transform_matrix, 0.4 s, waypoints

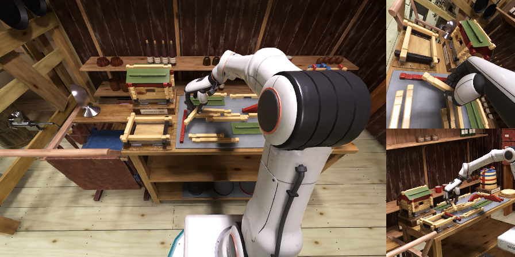R 632 137 100, 1 -1 -100, 54 84 0, 13, tips 21 49 176, 33 83 178, 9 84 177, -14 60 80, -31 59 73. Base. Camera 20 156 634, 67 -1 -74, -1 -100 0
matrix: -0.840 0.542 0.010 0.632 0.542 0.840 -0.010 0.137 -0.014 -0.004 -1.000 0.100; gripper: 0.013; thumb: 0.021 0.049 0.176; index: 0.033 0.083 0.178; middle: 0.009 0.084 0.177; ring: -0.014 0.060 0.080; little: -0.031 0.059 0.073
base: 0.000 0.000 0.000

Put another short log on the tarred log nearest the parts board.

matrix: -0.997 0.077 -0.002 0.577 0.077 0.997 0.002 0.245 0.002 0.002 -1.000 0.113; gripper: 0.000; thumb: 0.023 0.066 0.171; index: 0.032 0.073 0.175; middle: 0.008 0.076 0.174; ring: -0.015 0.060 0.079; little: -0.030 0.059 0.073
